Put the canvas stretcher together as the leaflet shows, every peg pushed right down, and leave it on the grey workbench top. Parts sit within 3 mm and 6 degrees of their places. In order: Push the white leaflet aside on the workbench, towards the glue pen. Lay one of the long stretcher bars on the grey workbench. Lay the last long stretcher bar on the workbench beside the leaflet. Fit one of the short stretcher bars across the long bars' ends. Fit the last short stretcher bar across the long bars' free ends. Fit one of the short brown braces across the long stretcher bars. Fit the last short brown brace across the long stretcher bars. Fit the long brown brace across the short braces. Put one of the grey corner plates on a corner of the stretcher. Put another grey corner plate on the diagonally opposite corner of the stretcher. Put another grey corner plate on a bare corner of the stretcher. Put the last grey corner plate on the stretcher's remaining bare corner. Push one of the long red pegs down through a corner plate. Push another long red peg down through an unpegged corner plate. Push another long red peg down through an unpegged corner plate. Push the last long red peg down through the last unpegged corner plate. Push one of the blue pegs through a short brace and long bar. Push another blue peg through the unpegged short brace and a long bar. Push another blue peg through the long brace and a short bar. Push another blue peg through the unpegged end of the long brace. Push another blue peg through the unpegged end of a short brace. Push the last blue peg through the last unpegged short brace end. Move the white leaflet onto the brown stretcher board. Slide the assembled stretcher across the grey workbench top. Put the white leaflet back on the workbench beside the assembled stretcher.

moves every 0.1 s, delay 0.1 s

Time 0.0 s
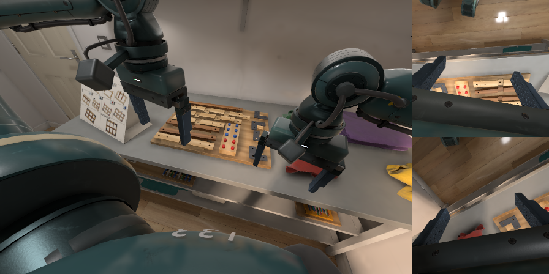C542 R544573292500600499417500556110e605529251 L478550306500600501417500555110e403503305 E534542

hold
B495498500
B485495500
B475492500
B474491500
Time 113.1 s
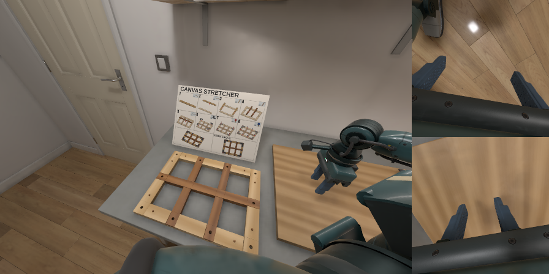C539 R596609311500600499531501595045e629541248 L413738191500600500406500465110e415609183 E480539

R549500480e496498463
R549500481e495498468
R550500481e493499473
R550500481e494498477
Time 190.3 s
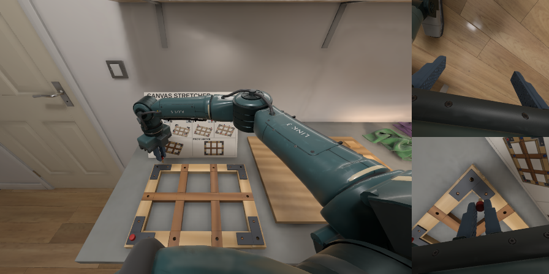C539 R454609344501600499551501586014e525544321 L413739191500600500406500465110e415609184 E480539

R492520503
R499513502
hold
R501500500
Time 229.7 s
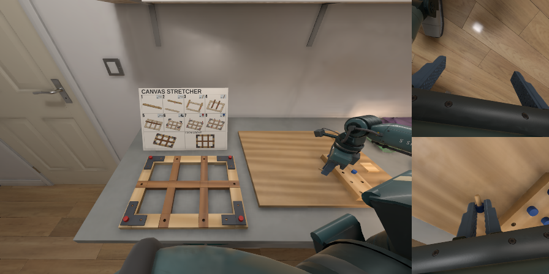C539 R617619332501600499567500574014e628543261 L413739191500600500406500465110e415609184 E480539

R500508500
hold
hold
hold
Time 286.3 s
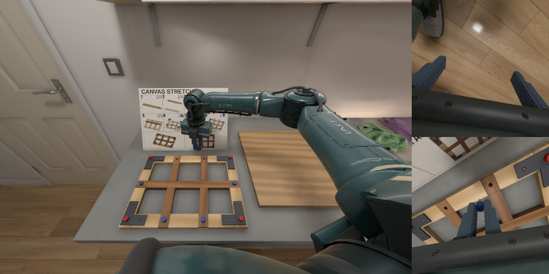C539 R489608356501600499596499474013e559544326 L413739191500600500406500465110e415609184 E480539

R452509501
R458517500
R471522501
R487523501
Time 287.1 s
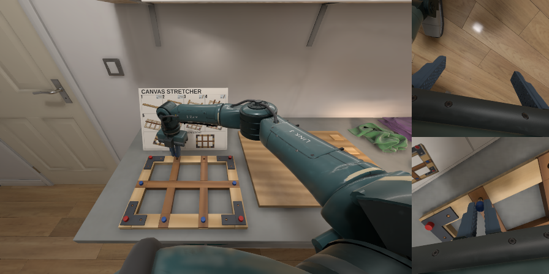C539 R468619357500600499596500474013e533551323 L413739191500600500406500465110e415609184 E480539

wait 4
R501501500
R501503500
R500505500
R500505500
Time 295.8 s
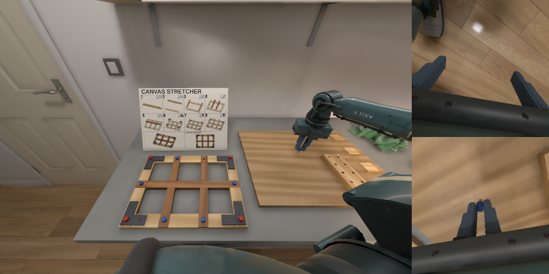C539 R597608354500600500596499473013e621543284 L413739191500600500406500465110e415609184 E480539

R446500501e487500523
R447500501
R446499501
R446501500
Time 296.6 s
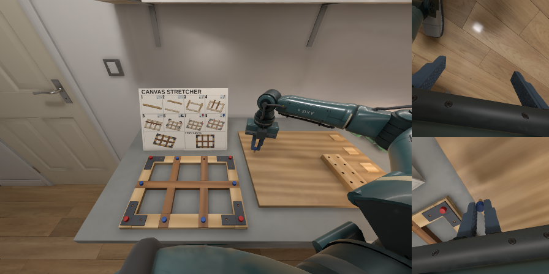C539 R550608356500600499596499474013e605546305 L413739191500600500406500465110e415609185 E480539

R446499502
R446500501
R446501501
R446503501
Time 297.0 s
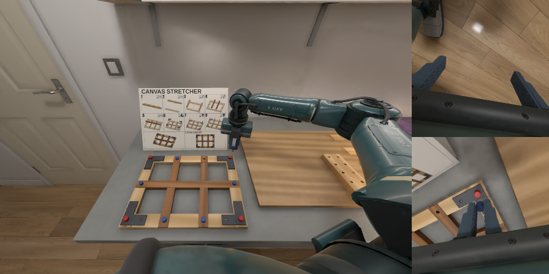C539 R527608356501600499596499473013e589547316 L413739191500600500406500465110e415609184 E480539

R447505501
R453512501
R462518501
R478522500
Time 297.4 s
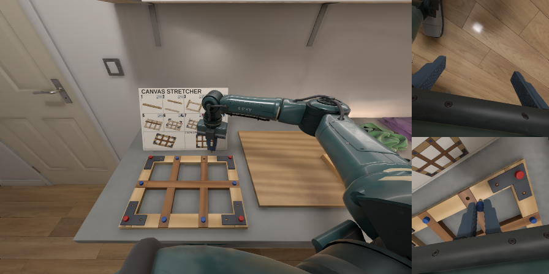C539 R505610357501600499596499474013e571549323 L413739191500600500406500465110e415609184 E480539

R492521500
R499513500
hold
hold
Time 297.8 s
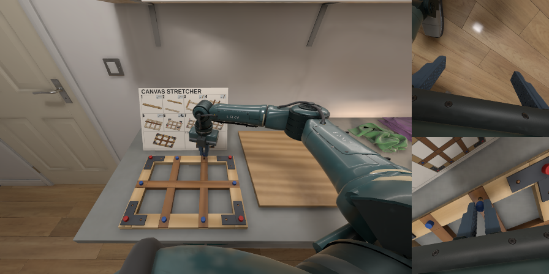C539 R499618357500600499596499474013e565553324 L413739191500600500406500465110e415609184 E480539

hold
R501501500
R500503500
R500505500
R500505500
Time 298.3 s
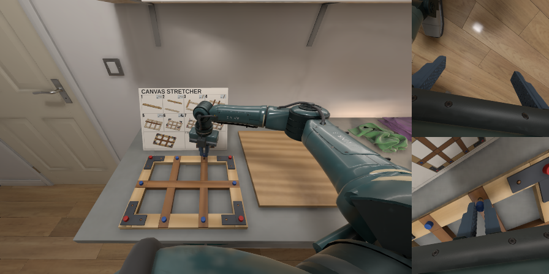C539 R499619357500600499596500474013e565553324 L413739191500600500406500465110e415609184 E480539

R500506500
R500508500
R500510500
R500510500
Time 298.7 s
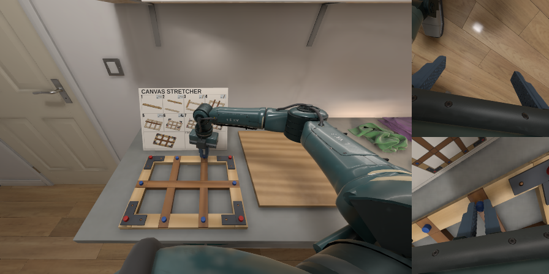C539 R499622357500600499596499474013e565555324 L413739191500600500406500465110e415609184 E480539

R500506500
hold
hold
R500501500500500500540
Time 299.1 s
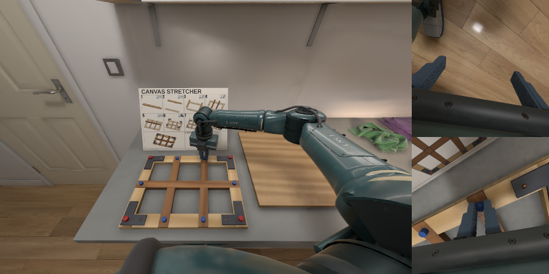C539 R499624357500600500596500474013e565556324 L413739191500600500406500465110e415609184 E480539

R500501500500500500540
R500501500500500500540
R500500500500500500535
hold
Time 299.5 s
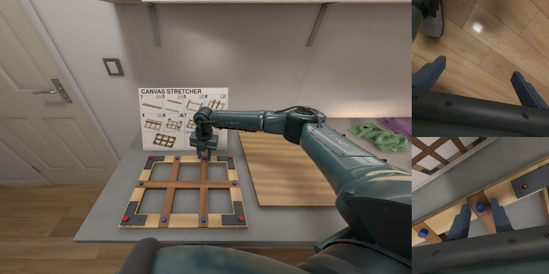C539 R499624357500600500596500474039e565556324 L413739191500600500406500465110e415609184 E480539

hold
hold
hold
R500493500
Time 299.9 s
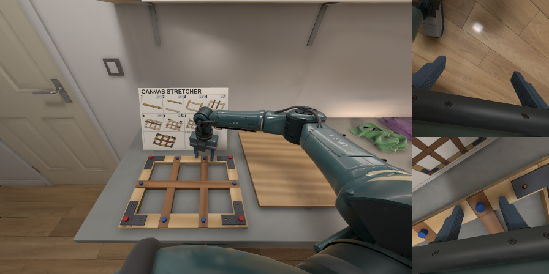C539 R499624357500600500596500474060e565556324 L413739191500600500406500465110e415609184 E480539

R500481500
R501473500500496500500
R503472500500489500500
R505474501499483500500
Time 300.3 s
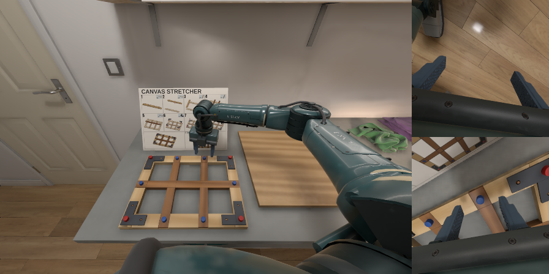C539 R499616357500600500598500478060e566553324 L413739191500600500406500465110e415609184 E480539

R505476501499481500500
R505476501500481500500
R507477500500482500500
R507477500500482500500
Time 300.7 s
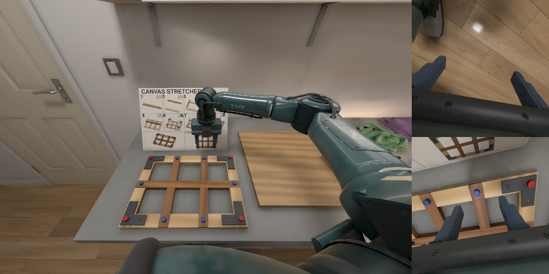C539 R501605357500600499600500506060e568548324 L413739191500600500406500465110e415609184 E480539

R507477501500481500500
R507477501500482500500
R507478500500482500500e505486499
R508477500500481499500
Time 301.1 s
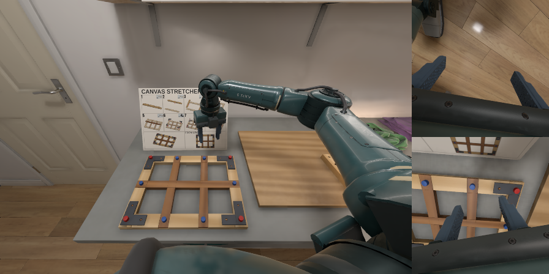C539 R504595357500600499595500533060e571543324 L413739191500600500406500465110e415609184 E480539

R508477501500482500500
R507477501500482500500
R507477501500482500500
R507477501500482500500
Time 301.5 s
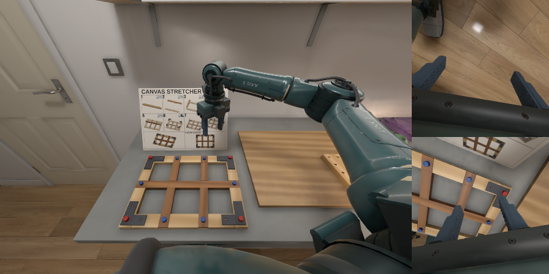C539 R508586358500600500582500557060e573538323 L413739191500600500406500465110e415609184 E480539

R508477501500481500500
R508478501500482499500
R508477501500482499500
R507477502499482500500
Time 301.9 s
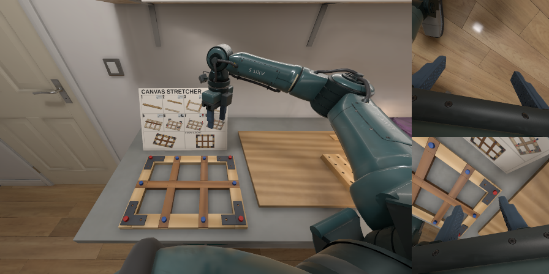C539 R511576358501600500563500578060e575534322 L413739191500600500406500465110e415609184 E480539

R507477503499481500500
R507478503500481500500
R507478504500482500500
R508479507500482500500e500484497
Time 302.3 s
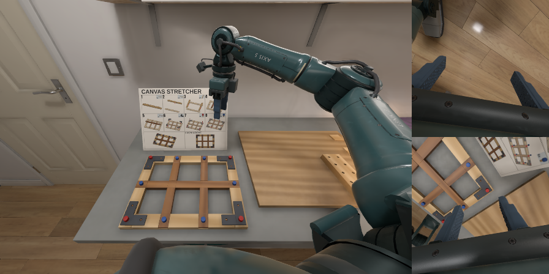C539 R514566359500600499539501592060e576531322 L413739191500600500406500465110e415609184 E480539

R506481513500482500500e495481498
R504487518500486500500
R502496521500493500500
R501501517
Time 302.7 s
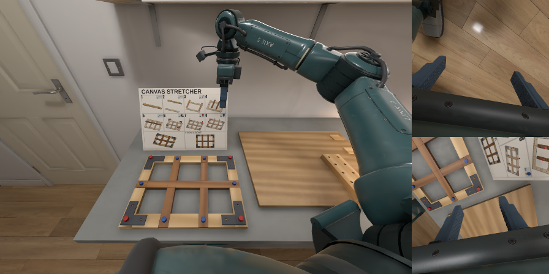C539 R516559365500600499517501599060e574525321 L413739191500600500406500465110e415609184 E480539

hold
hold
hold
hold
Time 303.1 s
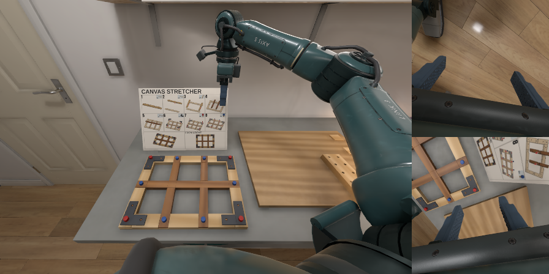C539 R517559369500600499517501599060e571525322 L413739191500600500406500465110e415609184 E480539

B501500501
B504503511
B511508528
B517512544
R497501501 B521514551
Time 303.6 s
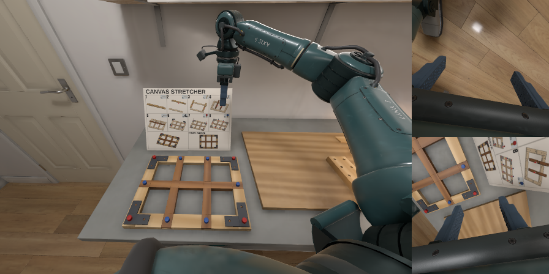C539 R517559369500600499517501599060e571525322 L412739191500600500406500465110e414609184 E480539

B519513547
B514510534
B506504516
hold
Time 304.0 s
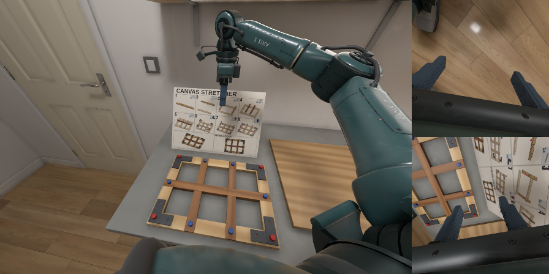C539 R517559368500600499517501599060e571525321 L413739190500600500406500465110e415609184 E480539

hold
hold
hold
hold
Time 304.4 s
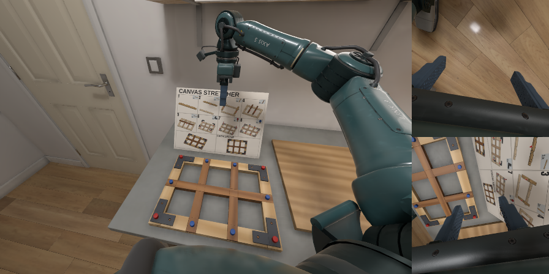C539 R517559369500600499517501599060e571525322 L413739191500600500406500465110e415609184 E480539

hold
R500501514506500499500
R499503530513500498500
R498504541516501497500
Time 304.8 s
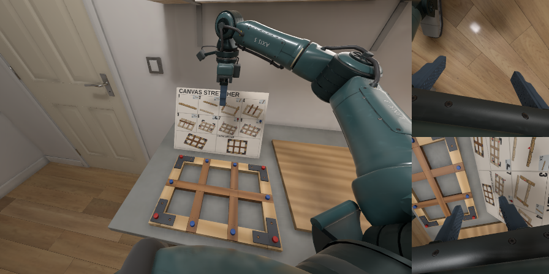C539 R517560371501600502517497599060e571525322 L413739191500600500406500465110e415609184 E480539

R499504546516501497500
R500504547516500498500
R502503544514500498500
R503502536509500498500
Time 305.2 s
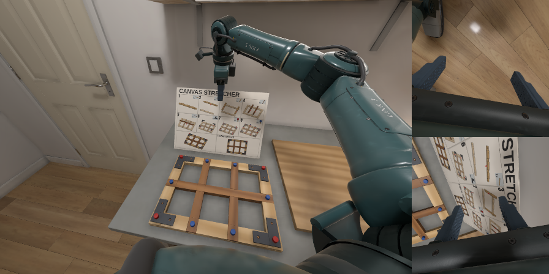C539 R516561389505597525517475595060e565525323 L413739191500600500406500465110e415609184 E480539

R503502526
R502502513
hold
R500500501
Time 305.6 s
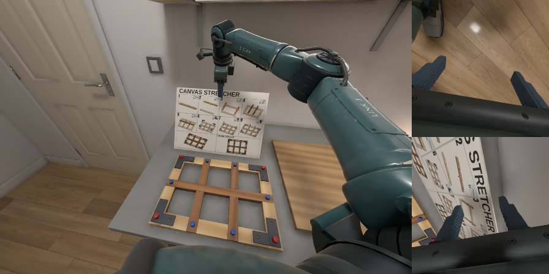C539 R518562401506594532517467593060e559525324 L413739191500600500406500465110e415609184 E480539

hold
hold
R500507503
R500515505
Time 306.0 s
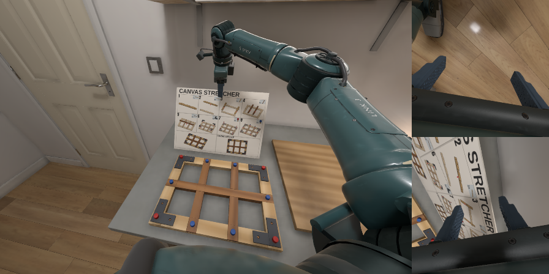C539 R518562401506594533516467593060e558525324 L413739191500600500406500465110e415609184 E480539

R501522507
R501524507
R500522503
R499517498
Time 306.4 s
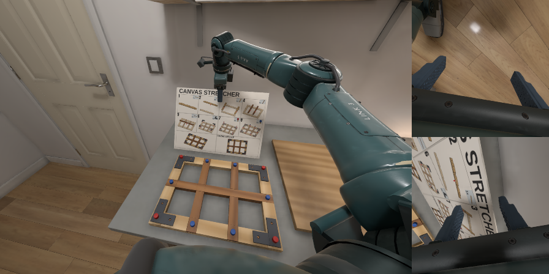C539 R518571404506594533517467593060e557529325 L413739191500600500406500465110e415609184 E480539

R499508492499500501500
R499499486497500501500
R497491480495500501500
R495487475493500501500
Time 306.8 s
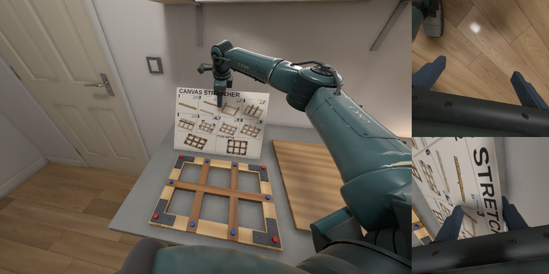C539 R518575400506595531517469594060e560531325 L413739191500600500406500465110e415609184 E480539

R494484470491500501500
R494484467490500502500
R494485465490500502500
R495486465490500502500
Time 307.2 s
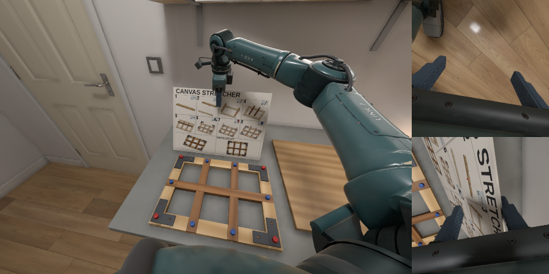C539 R515568388504598519517480597060e564528324 L413739191500600500406500465110e415609184 E480539

R494488466490500501500
R495490469491500501500
R495492473492500501500
R497494478493500501500
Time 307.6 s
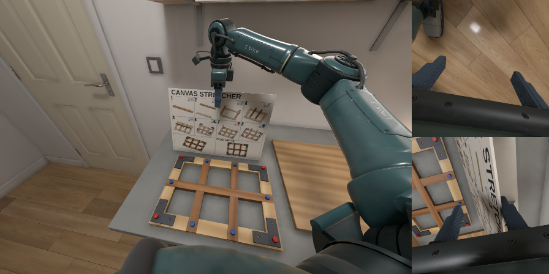C539 R513563374501600506517494598060e567526323 L413739191500600500406500465110e415609184 E480539

R498497488496500501500
hold
hold
hold
